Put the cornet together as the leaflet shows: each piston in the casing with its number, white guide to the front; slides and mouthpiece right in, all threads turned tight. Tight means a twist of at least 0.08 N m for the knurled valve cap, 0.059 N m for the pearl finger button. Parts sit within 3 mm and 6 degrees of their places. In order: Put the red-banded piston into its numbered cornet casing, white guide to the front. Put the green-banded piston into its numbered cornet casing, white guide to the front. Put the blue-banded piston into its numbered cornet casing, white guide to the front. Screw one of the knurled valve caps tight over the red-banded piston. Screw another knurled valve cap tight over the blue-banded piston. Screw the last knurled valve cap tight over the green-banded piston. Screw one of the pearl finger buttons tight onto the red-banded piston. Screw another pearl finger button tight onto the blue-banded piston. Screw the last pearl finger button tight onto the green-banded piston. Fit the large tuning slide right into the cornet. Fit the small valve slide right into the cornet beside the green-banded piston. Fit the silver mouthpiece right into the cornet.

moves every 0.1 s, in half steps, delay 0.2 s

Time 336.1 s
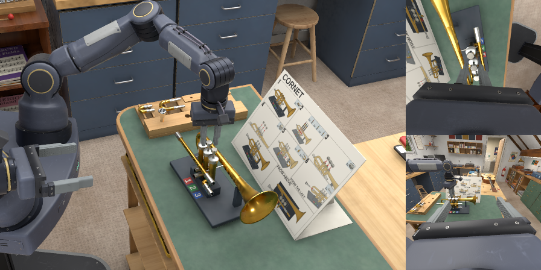C540 R451681436589515543545487412110e351639464 L518735517500600500403500474023e470677579

L498498501500412500500
L498498501500412500500e496488493
L498498501500418500485
L498498501500450500500
L497498499500490500500
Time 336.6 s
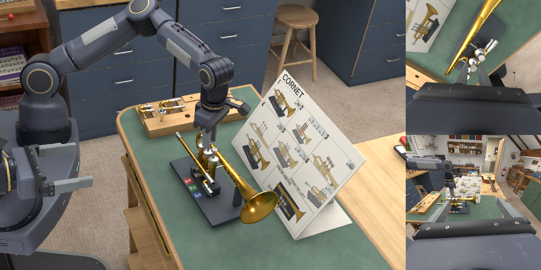C540 R451681436589515543545487412110e351639464 L518735517500600500456500410023e468673578

L497500499500546500500
L498498501500588500500e508520509
L498498501500606500500
L498498501500608500500
L497500499500610500500e510524508
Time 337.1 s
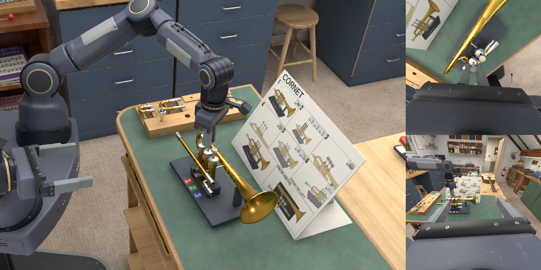C540 R451681436589515543545487412110e351639464 L518735517500600500445500417016e469674578

L498498501500612500500
L498498501500608500500
L498498501500602500510e506518506
L498500501500564500508
L498500501500520500500
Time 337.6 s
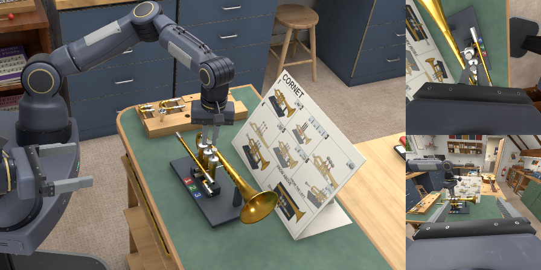C540 R451681436589515543545487412110e351639464 L518735517500600500400500506016e471679580

L497498499500468500500
L497498499500430500500
L498498501500414500500e494488499
L498498501500410500500
L498498501500412500500
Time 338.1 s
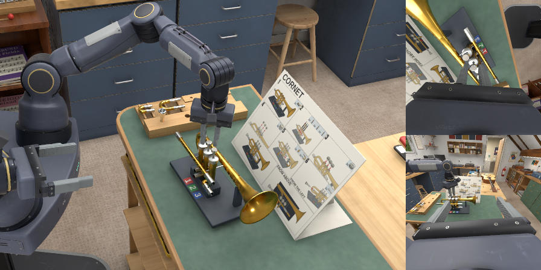C540 R451681436589515543545487412110e351639464 L518735517500600500400500509024e471679580

L497498499500408500500e494486494
L497498499500410500500
L498498501500412500500
L497498499500412500500e495486496
L497500499500418500484
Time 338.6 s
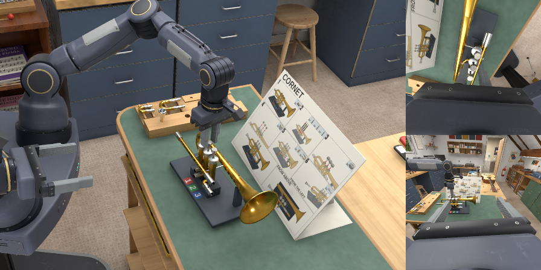C540 R451681436589515543545487412110e351640464 L518735517500600500429500430024e469675579

L498500501500448500500
L498498501500490500500
L498498501500546500500
L498498501500590500500e507520507
L498498501500608500500
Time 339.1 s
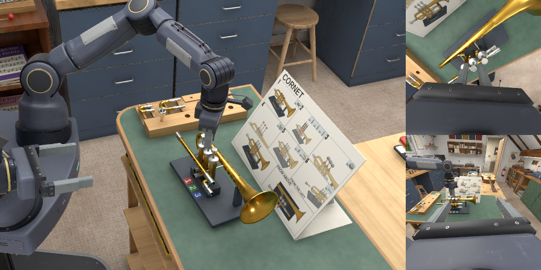C540 R451681436589515543545487412110e352639464 L518735517499600500475500403024e468672578

L498498501500608500500e508522509
L497498502499610498500
L497498502499610498500e507518507
L498498501500608500500
L498500501500604500510e508520502
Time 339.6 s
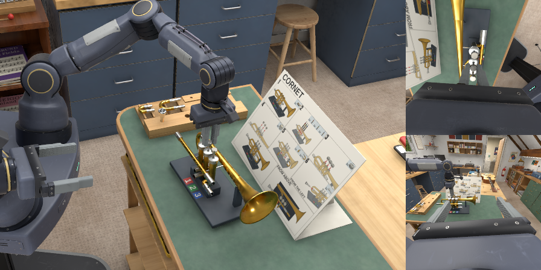C540 R451681436589515543545487412110e351639464 L518735517500600500406500465016e470677580

L497498499502568499508
L498498501502522499500
L498498501500468500500
L498498501500428500500e497492499
L497500499500414500500
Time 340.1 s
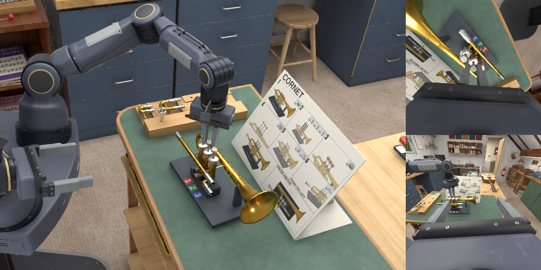C540 R451681436589515543545487412110e351640464 L518735517500600500406500534016e471680580

L497500499500412500500
L497498499500410500500e493486497
L497496499500410500500
L498498501500410500500
L498498501499410498500e493486497
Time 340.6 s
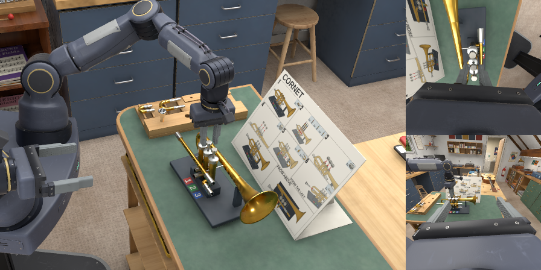C540 R451681436589515543545487412110e352639464 L518735517500600500409500458024e470677579

L498498501499410498500
L498500501500418500484
L497498499500450500500
L497498499500490500500
L498498501500546500500e508514505
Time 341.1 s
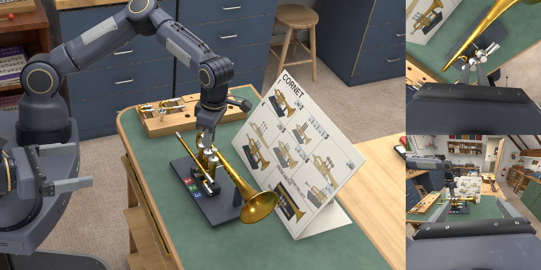C540 R451681436589515543545487412110e351639464 L518735517500600500469500405016e468672578

L498498501500590500500
L498500501500606500500
L498500501500610500500e509522506
L498498501500612500500
L498498501500610500500e510524505
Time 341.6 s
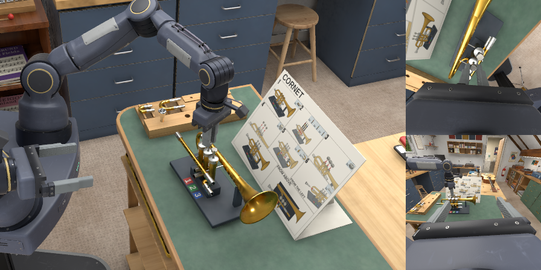C540 R451681436589515543545487412110e352639464 L518735517500600500430500429016e469674579

L498498501500610500500
L498500501500604500510
L497498499500568500508
L496498500502522499500
L497498499502468499500e501500497
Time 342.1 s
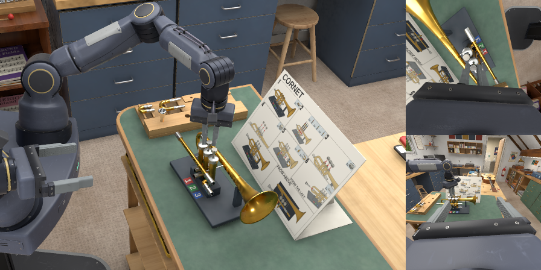C540 R451681436589515543545487412110e351639464 L518735517500600499403500523016e471680580

L498498501500428500500
L498500501500412500500
L497498499500412500500e495486496
L497498499500412500500
L498498501500410500500
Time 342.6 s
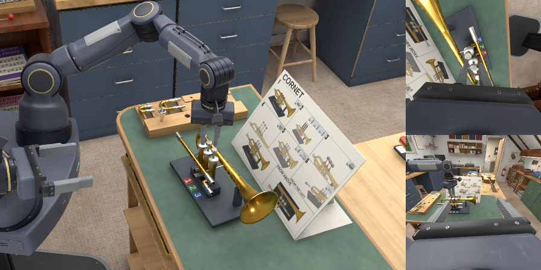C540 R451681436589515543545487412110e351639464 L518735517500600500400500491024e470678580

L498498501500408500500e493488497
L498498501500410500500
L498498501500412500500
L497498499499418498484e495486496
L497500499499450498500
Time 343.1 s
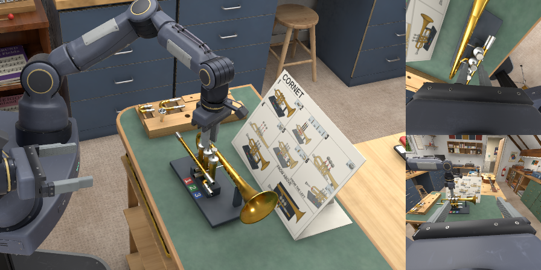C540 R451681436589515543545487412110e351639464 L518735517500600500441500419024e469674578

hold
L498498501
hold
hold
hold
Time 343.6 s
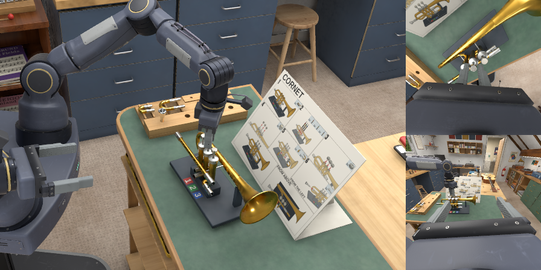C540 R451681436589515543545487412110e352639464 L518735517500600500477500403017e468672578

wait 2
L498498501500546500500
L498498501500594500500
L498498501500608500500e510522505
L498498501500608500500
L498500501502608499500e509522504
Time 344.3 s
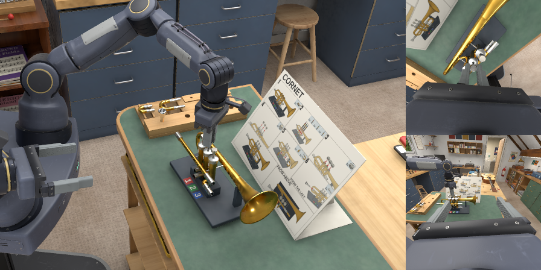C540 R451681436589515543545487412110e352639464 L518735517500600499444500417016e468673579

L497498502502610499500
L497498502500610500500e509520504
L498498501500604500510
L498500501500566500508
L498500501502520499500
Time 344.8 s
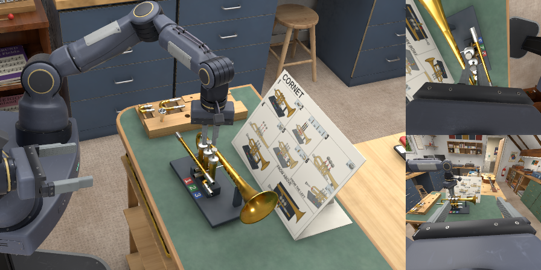C540 R451681436589515543545487412110e351639464 L518735517500600500400500506016e471679580

L498498501502468499500e501498497
L498498501500428500500
L497498499500412500500
L497498499500410500500e495488496
L497498499500412500500
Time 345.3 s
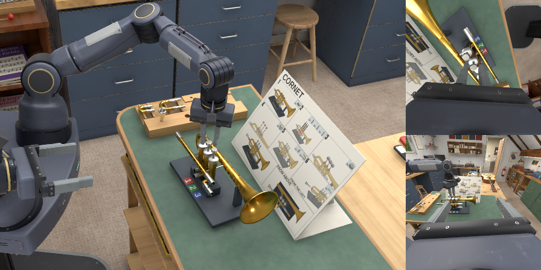C540 R451681436589515543545487412110e352639464 L518735517500600500400500508024e471679580

L498498501500412500500
L498498501500410500500e492484495
L497498499499410498500
L497498499499410498500e495486496
L497498499500416500484
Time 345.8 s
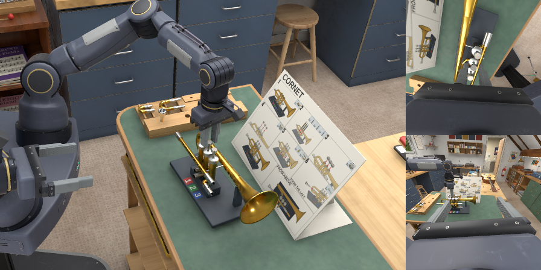C540 R451681436589515543545487412110e351639464 L518735517500600500428500431024e469675579

L498500501500448500500
L498498501500490500500
L498498501500546500500
L498498501500588500500e509520506
L498498501500608500500
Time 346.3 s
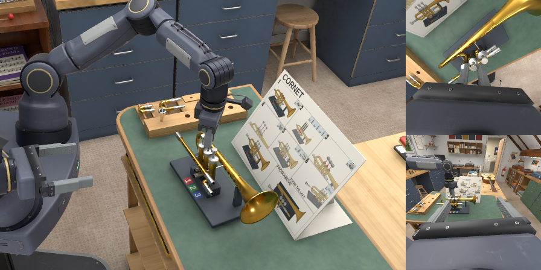C540 R451681436589515543545487412110e352639464 L518735517500600500475500403017e468672578

L498500501500612500500
L498500501500610500500e510522505
L498498501500608500500
L498498501500610500500e508522505
L498498501500604500510
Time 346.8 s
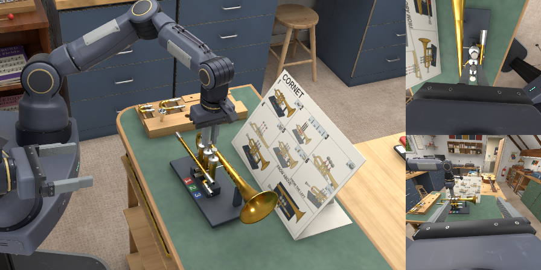C540 R451681436589515543545487412110e351639464 L518735517500600500407500464016e470677580

L497498499500566500508
L496498500502518499500
L497498502502468499500
L498498501500430500500e499494498
L499498498500414500500
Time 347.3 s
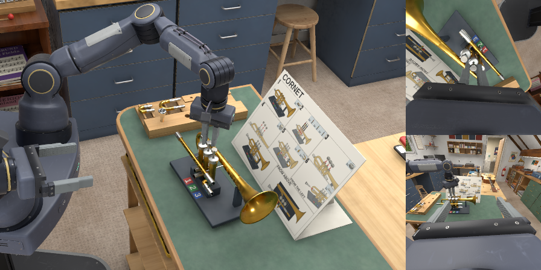C540 R451681436589515543545487412110e351640464 L518735517500600500406500533019e471680580

L497500499500412500500
L497498499499410498500e493486497
L498498501500410500500
L498500501500412500500
L498498501500410500500e493484497
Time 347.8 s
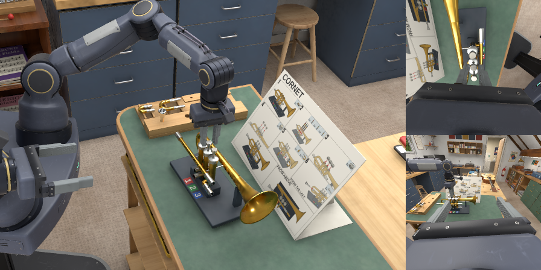C540 R451681436589515543545487412110e351639464 L518735517500600500409500458024e470677579

L498498501500410500500
L498498501500416500484
L497498499499452498500
L497498499499490498500
L498500501500534500500e506514506
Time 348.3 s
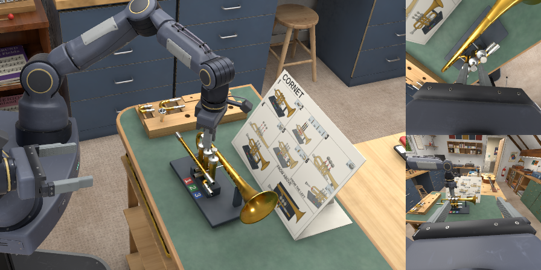C540 R451681436589515543545487412110e352639464 L518735517500600500470500405024e468672578

L498498501500568500500
L498498501500580500500
L498498501500582500500e508518505
L498498501500584500500
L498500501500582500500
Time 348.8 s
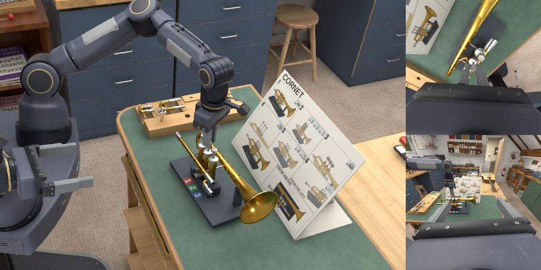C540 R451681436589515543545487412110e352639464 L518735517500600500439500421016e469674579

L497498502500582500500e507514503
L497498502500580500500
L498500501500570500500
L497498499502556499500e506512501
L497498499502532499500
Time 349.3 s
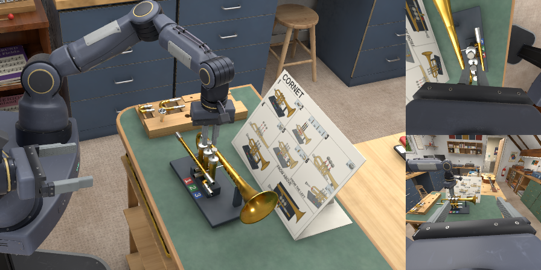C540 R451681436589515543545487412110e351639464 L518735517500600499401500487015e470678580

hold
hold
L498498501500500500500
hold
L498498501500512500500
L498498501500532500500
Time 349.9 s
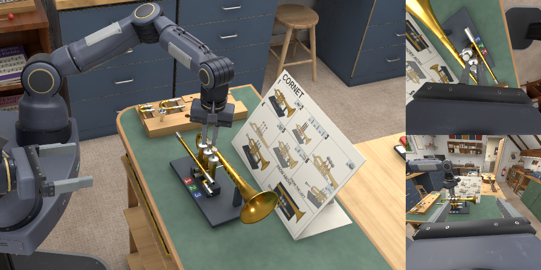C540 R451681436589515543545487412110e352639464 L518735517500600500401500514015e471680580

L498498501500538500510
L498498501500524500508
L497498502500488500500
L497498502500444500500e497496499
L497498499500420500500
